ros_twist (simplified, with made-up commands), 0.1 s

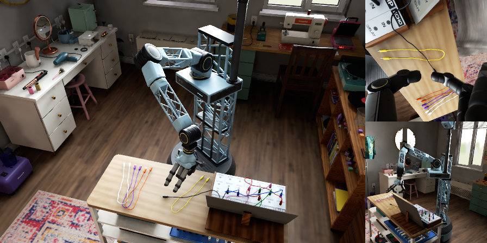R 564 515 194, 10 4 -99, 97 20 11, 20, tips 0 -23 158, 30 125 157, 0 21 160, -30 125 156. Base. Camera 1189 1318 1410, -46 -62 -63, -80 60 0

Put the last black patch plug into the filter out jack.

twist: {linear: {x: 0.185, y: -0.142, z: -0.089}, angular: {x: 0.03, y: -0.04, z: 0.92}}
gripper: {position: 0.020}
thumb: {thumb_x: 0.000, thumb_y: 0.000, thumb_z: 0.000}
index: {index_x: 0.000, index_y: 0.000, index_z: 0.000}
middle: {middle_x: 0.000, middle_y: 0.000, middle_z: 0.000}
ring: {ring_x: 0.000, ring_y: 0.000, ring_z: 0.000}
cmd_vel: {linear: {x: 0.000, y: 0.000}, angular: {z: 0.00}}
